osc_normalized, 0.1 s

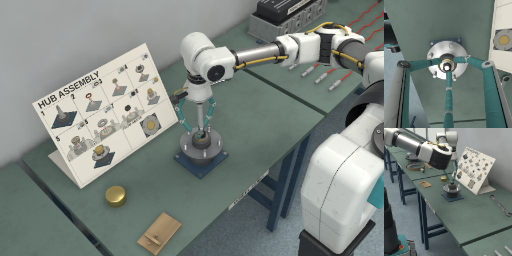R 517 -113 141, 0 0 -100, 82 -57 0, 33, tips 0 -23 199, 21 9 199, -18 14 200. Base. Camera -103 490 1043, 51 -48 -72, -68 -73 0

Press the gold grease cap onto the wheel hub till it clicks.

[0.026, 0.150, 0.013, 0.000, 0.000, 0.000, 0.28, 0.000, -0.038, 0.003, 0.029, 0.023, 0.000, -0.032, 0.017, 0.000, 0.000, 0.000, 0.000]
